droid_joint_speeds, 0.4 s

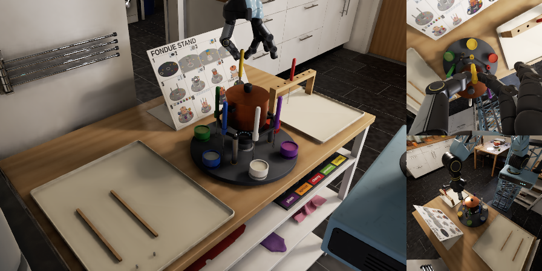R joints 19 29 0 100 -4 52 110, 682 -226 308, -3 -4 -100, -59 -80 5, 7, tips 0 -16 175, 30 95 177, 0 14 177, -30 95 176. Torso joints 644. Camera 71 637 727, 55 -61 -57, -74 -67 0

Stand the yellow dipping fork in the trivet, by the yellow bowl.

[-0.02, 0.15, -0.03, 0.07, 0.01, -0.22, 0.00, 1.00, 0.000, 0.000, 0.000, 0.000, 0.000, 0.000, 0.000, 0.000, 0.000, 0.000, 0.000, 0.000, 0.000]
